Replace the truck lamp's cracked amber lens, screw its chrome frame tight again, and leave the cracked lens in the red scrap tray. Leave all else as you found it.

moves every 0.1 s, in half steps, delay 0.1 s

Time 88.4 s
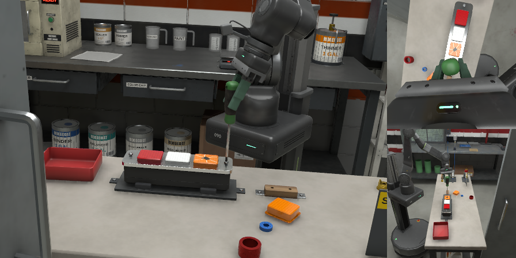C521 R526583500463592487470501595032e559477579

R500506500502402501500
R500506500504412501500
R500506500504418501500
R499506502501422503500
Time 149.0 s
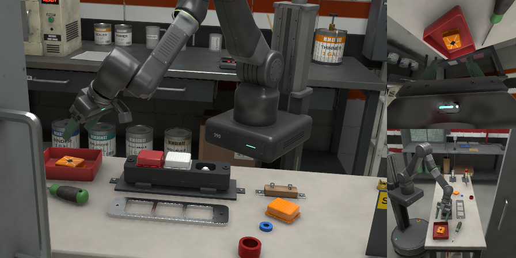C521 R433610517450582529448499414072e512502547

R598498483501574498500
R600500482501574498500
R601500480502574501500
R602500478502576501500
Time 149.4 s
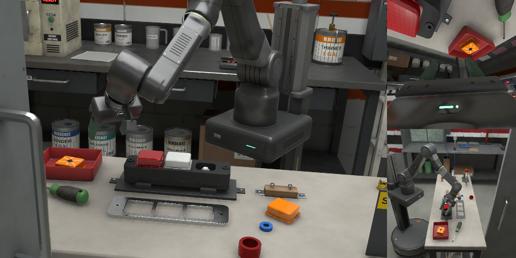C521 R454609512473582550412499453072e518505538

R602500478501576498500
R602502476501574498500
R601502474500574500500
R602500472500576500500
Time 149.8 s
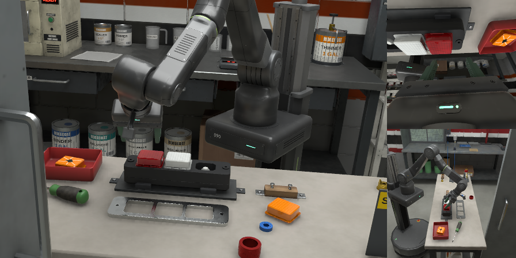C521 R476610507504582557400500507072e521509533

R602500472501576498500
R600500471501574498500
R598500469500574500500
R599500467500576500500
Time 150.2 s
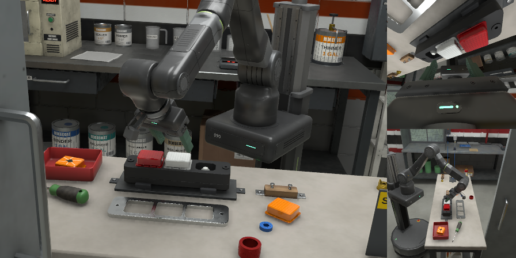C521 R498610500533582547419500558072e524508532

R599500467501576498500
R595500466500576500500
R593500465500576500500
R593500465500576500500
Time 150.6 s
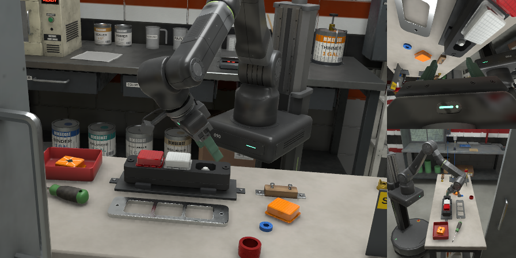C521 R519610492553582522462500593072e529502537

R591500464500576500500
R590500464500576500500
R588500463500574500500
R585502465498574499500
